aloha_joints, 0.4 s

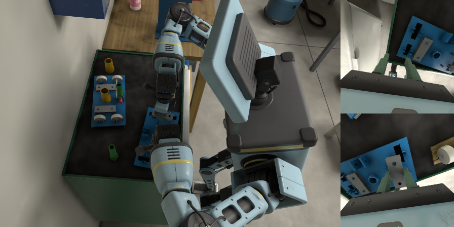R joints 127 31 -100 123 -80 81 -77, 370 -95 64, 1 0 -100, -23 -97 0, 33. L joints 146 37 -113 128 112 -75 82, 354 143 107, 0 1 -100, 0 -100 -1, 44. Torso joints 457. Base. Camera 381 518 1023, -4 -54 -84, -100 -4 7
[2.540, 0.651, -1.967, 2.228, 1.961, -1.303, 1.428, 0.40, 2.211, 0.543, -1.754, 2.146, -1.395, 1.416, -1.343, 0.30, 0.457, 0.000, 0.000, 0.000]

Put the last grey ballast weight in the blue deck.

[2.540, 0.652, -1.967, 2.229, 1.960, -1.302, 1.429, 0.40, 2.193, 0.472, -1.745, 2.142, -1.405, 1.402, -1.386, 0.00, 0.458, 0.000, 0.000, 0.000]
